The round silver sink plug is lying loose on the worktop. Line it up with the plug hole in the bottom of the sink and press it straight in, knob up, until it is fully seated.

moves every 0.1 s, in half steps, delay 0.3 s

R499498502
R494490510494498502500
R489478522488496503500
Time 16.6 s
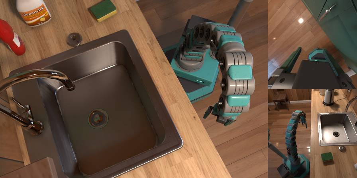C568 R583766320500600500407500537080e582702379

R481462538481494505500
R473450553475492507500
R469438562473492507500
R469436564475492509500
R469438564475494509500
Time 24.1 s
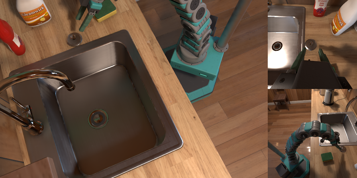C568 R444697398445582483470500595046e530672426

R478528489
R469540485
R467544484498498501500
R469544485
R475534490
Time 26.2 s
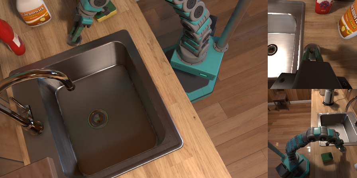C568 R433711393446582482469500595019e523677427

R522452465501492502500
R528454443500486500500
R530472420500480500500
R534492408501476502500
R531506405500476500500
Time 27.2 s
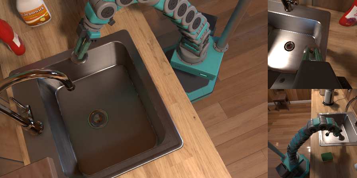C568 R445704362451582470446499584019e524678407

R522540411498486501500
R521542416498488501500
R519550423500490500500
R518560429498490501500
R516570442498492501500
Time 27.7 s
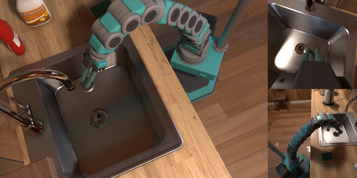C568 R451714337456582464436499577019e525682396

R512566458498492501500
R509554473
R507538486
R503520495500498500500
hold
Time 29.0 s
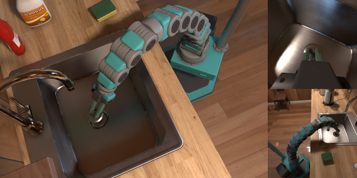C568 R455735319459582460429499571019e525686392

hold
R501520502
R501542504
R503552505499500498500
R501546504
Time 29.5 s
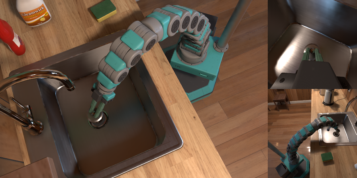C568 R455737319459582460429499571019e525687392

R501542502
R500534500
R502526501
R502520501
R501514502
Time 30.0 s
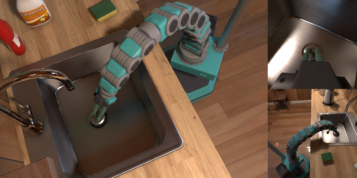C568 R455750320459582460429500571019e524689394

R501510502
R501508502
R501508502
R501510502
R501512502
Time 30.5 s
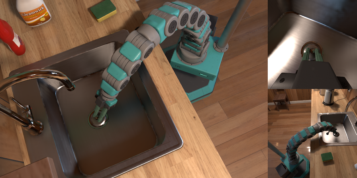C568 R455754320459582459430500571019e523690395

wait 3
R501506502
R501500502501498498517
R501498502
R501498502502500499500
hold
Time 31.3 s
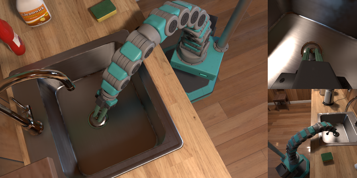C568 R455754320459582459429500571019e523690395

hold
hold
R502494501
R503480503
R505462505500500500511
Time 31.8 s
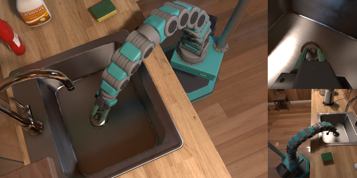C568 R455754320459582460429500571036e523690395

R509440510
R512422513500500500522
R517410518
R520402520498500501525
R522404521
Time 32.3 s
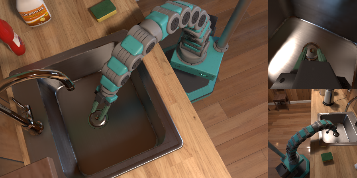C568 R457742322459582460429500571044e526686396

R521410523500500500518
R517426518
R514448513
R508472506
hold
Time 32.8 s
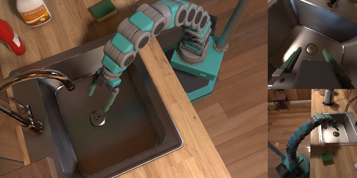C568 R463717327459582459429500571080e531679397

hold
hold
hold
hold
hold
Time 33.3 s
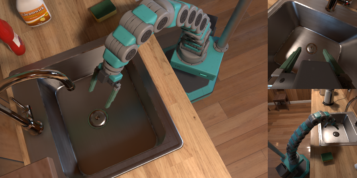C568 R463714328459582459429500571080e532679397

hold
hold
hold
hold
hold
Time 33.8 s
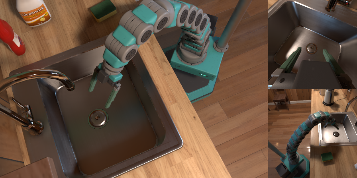C568 R463714328459582459429500571080e532679397

done
